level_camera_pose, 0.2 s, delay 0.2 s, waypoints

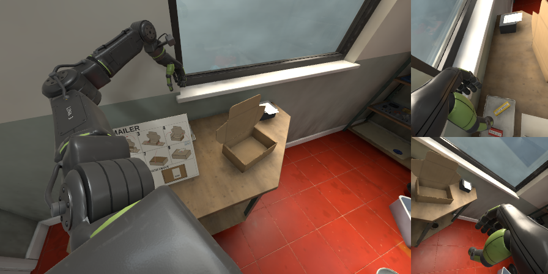R 436 214 65, 1 99 17, 8 -17 98, 37, tips 15 21 124, 21 73 125, 4 73 125, -12 74 122, -28 76 109. L -127 313 623, 6 97 -24, -55 -17 -82, 60, tips 15 -9 124, 21 -84 125, 4 -84 125, -13 -85 122, -27 -87 109. Base. Head 46 46. Camera 639, 0 72 70, 100 0 0
R609553266501599517508483598037t500500500i500500500m500500500r500500500l500500500 L468578406506597476445483418060t500500500i500500500m500500500r500500500l500500500 B500500500 E500500

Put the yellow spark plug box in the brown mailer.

R609553266501599517508483598038 L469588406505597475445482418049t500494500i500505500m500505500r500505500l500506500
